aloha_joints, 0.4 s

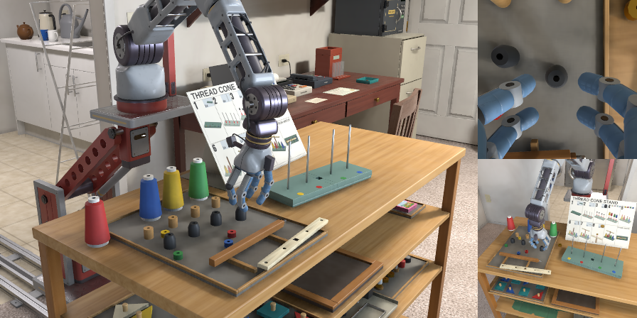R joints 15 57 83 -4 51 -101, 780 -172 63, -21 0 -98, 4 100 0, 39, tips 18 -28 147, 18 27 147, -18 27 147, -18 -27 147. Torso joints 535. Base. Camera 1521 -1093 564, -61 73 -32, 77 64 0
[0.270, 0.996, 1.450, -0.065, 0.897, -1.755, 0.31, 0.018, -0.028, 0.147, 0.018, 0.027, 0.147, -0.018, 0.027, 0.147, -0.018, -0.027, 0.147, 0.535, 0.000, 0.000, 0.000]

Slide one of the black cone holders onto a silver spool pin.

[0.270, 1.013, 1.445, -0.067, 0.885, -1.752, 0.31, 0.018, -0.027, 0.147, 0.018, 0.027, 0.147, -0.018, 0.027, 0.147, -0.018, -0.027, 0.147, 0.535, 0.000, 0.000, 0.000]
